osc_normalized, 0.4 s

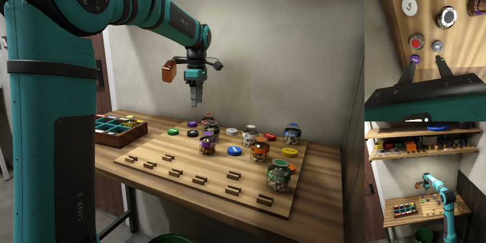R 714 50 127, 0 1 -100, -99 -10 0, 52. Camera -64 -295 331, 84 44 -31, 46 -89 -2

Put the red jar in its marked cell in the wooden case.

[0.094, -0.159, -0.083, 0.000, 0.000, 0.000, 0.05]
